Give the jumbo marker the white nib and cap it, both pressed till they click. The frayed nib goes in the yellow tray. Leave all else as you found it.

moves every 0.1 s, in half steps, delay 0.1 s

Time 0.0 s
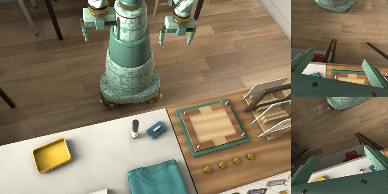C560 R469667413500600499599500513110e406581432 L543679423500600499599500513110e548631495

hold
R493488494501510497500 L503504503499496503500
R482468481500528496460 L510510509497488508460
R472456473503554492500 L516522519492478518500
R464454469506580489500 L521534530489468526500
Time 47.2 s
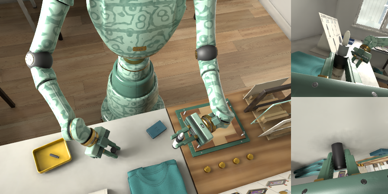C560 R487730318569571482525500597024e413670387 L537691317412500453453500588024e578683415

R498498501
R500500500500500500500
hold
hold
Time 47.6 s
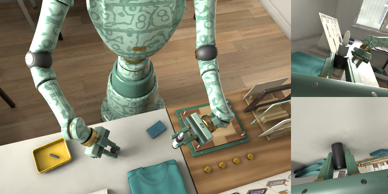C560 R487730318568571482525500597024e413670387 L537691317412500453453500588024e578683415

hold
hold
hold
R498498501
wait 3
R501470502
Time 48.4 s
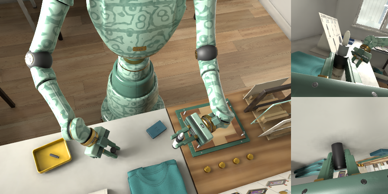C560 R486730318568571482525500597024e412670387 L537691317412500453453500588024e578683415

R503442501
R516432498
R537432496502498499500
R565428495
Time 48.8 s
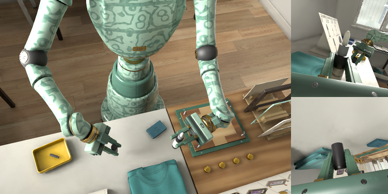C560 R490717317569571482525500597024e409666384 L537691317412500453453500588024e578683415

R585422496500498500500
R594416499
R595414500500498500500
R594412503
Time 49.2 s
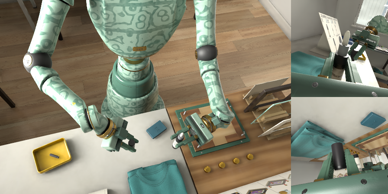C560 R509700317569571483524500597024e418661376 L537691317412500453453500588024e578683415

R592412504
R590410505499498498500
R588410505
R587410506
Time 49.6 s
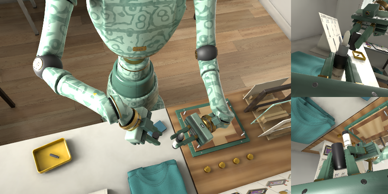C560 R529681318569570484522500597024e432654367 L537691317412500453453500588024e578683415

R585414507
R575432509
R561454506500498500500
R534486504
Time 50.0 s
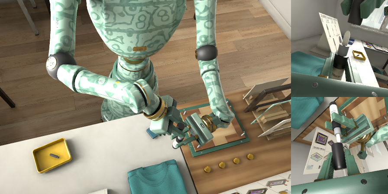C560 R545667319569571485522500598024e446646362 L537691317412500453453500588024e578683415

R512514502
R501530502
R498530501
R500530500
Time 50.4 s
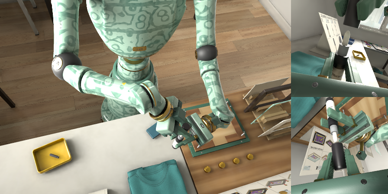C560 R547671319569570485521500598024e447648363 L537691317412500453453500588024e578683415

R500528500
R499516503
hold
hold
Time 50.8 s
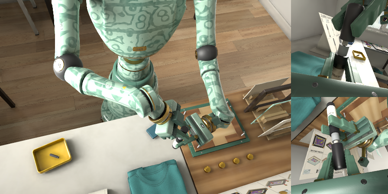C560 R547675319569570485522500598024e447650364 L537691317412500453453500588024e578683415

R500500500
hold
hold
R500502500
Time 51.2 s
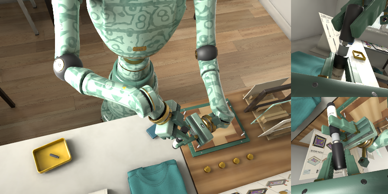C560 R547675319569570485522500598024e447650364 L537691317412500453453500588024e578683415

R502506499
R502508499
R500506500
R500506500
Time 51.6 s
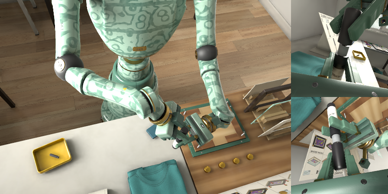C560 R547677319569570485521500598024e448651365 L537691317412500453453500588024e578683415

R501508502
R501508502
R499510503
hold
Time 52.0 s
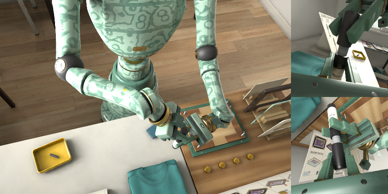C560 R547678319570570485521500598024e448651365 L537691317412500453453500588024e578683415

hold
hold
R499502503
R497498503
hold
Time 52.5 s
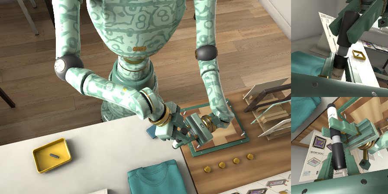C560 R547678319570570485522500598024e447651365 L537691317412500453453500588024e578683415

hold
hold
R501500502
R501502502
R499506503
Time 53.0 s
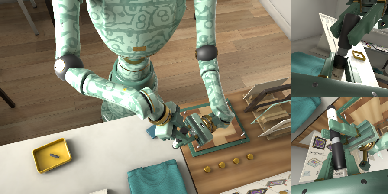C560 R547678319569570485522500598024e447651365 L537691317412500453453500588024e578683415

hold
R498502501
hold
hold
R501506502
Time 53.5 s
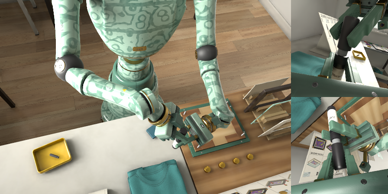C560 R547679319570570485522500598024e447652365 L537691317412500453453500588024e578683415

R501514502
R501520502
R499524503
R499520503
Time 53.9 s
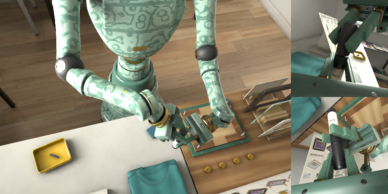C560 R547682319570570485521500598024e447654366 L537691317412500453453500588024e578683415

R498520501
R498512501
R498504501
R499494503
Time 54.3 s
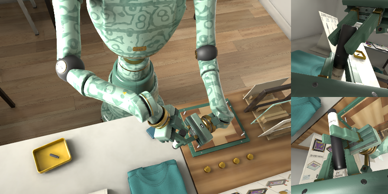C560 R547683319570570485521500598024e447654366 L537692317412500453453500588024e578683415

R499486503
hold
R501494502
hold
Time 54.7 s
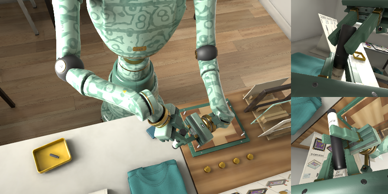C560 R547681319569570485522500598024e447653366 L537690317412499453453500588024e578683415

hold
hold
L501506502502500499536
hold
R499496503
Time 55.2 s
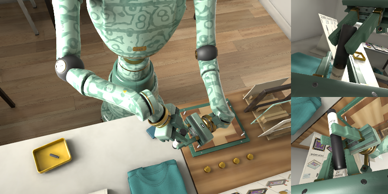C560 R547681319569570485522500598024e447653366 L537690317412499453453500588060e578683415

hold
R487498494 L499502503
R467498483
R454498476
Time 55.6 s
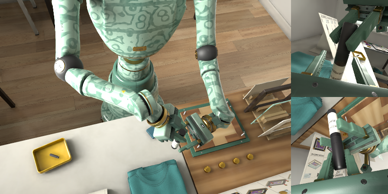C560 R544681317569570485522500598024e445653365 L537691317412500453453500588060e578683415

R448498473
R444500490500494500500
R437504519501482502500
R428512551501472502500
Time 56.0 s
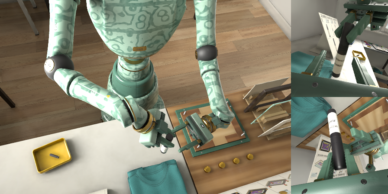C560 R531681316570571489516500599024e436653366 L537691317412500453453500588060e578683415

R418522580501468502500
R416534592503466501500
R420542586502464499500
R436546567502468499500
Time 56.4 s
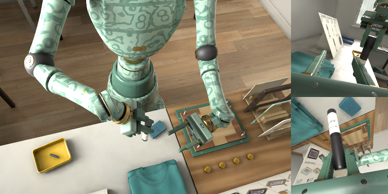C560 R514688333570571505492500600024e417656373 L537691317412500453453500588060e578683415

R455548544502476499500
R476536525502484499500
R489518511
hold
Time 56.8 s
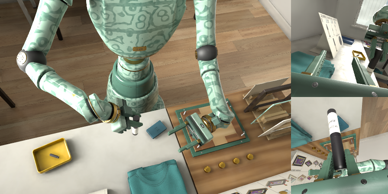C560 R508695339569571515480499598024e413658376 L537691317412500453453500588060e578683415

hold
hold
R502512499
R503528501
R503540501
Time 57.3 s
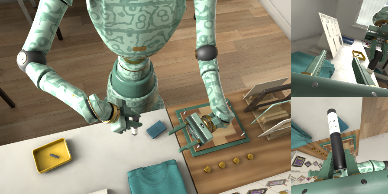C560 R508697339569571515480499598024e413659377 L537691317412500453453500588060e578683415

R502542499
R502532499
R501516502
R500506500
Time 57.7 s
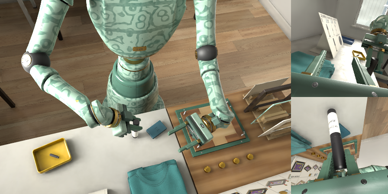C560 R508705338569571515480499598024e415662378 L537691317412500453453500588060e578683415

R500502500500500500526
hold
hold
hold
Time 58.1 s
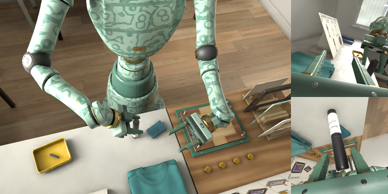C560 R508706338569571515480499598050e415662378 L537691317412500453453500588060e578683415

R499498503
hold
hold
hold
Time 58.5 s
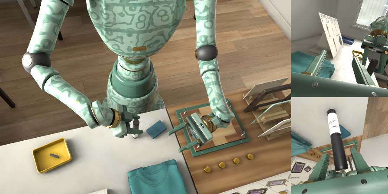C560 R508706339569571515480499598050e415662378 L537691317412500453453500588060e578683415

hold
hold
R491490499500500500520
R481478497
R465460493
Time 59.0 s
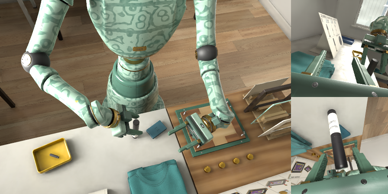C560 R506704338569571515480499598070e413661378 L537691317412500453453500588060e578683415

R451444490
R444428488
R444420490500498500500
R456430492
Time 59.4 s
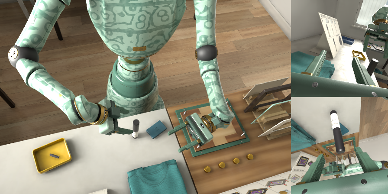C560 R495689336569571514480500598070e404653378 L537691317412500453453500588060e578683415

R470452495
R486476497
hold
R501498502
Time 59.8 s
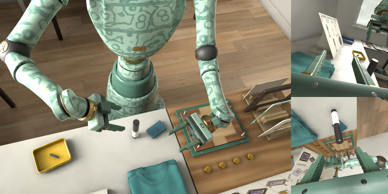C560 R491683335569571515480499598070e401650378 L537691317412500453453500588060e578683415

hold
hold
hold
hold
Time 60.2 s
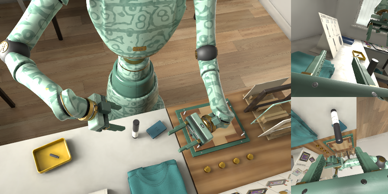C560 R491683335569571515480499598070e401650378 L537691317412500453453500588060e578683415

hold
hold
hold
hold
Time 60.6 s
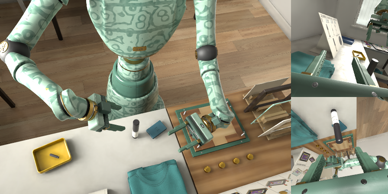C560 R491683335569571515480499598070e401650378 L537691317412500453453500588060e578683415

done
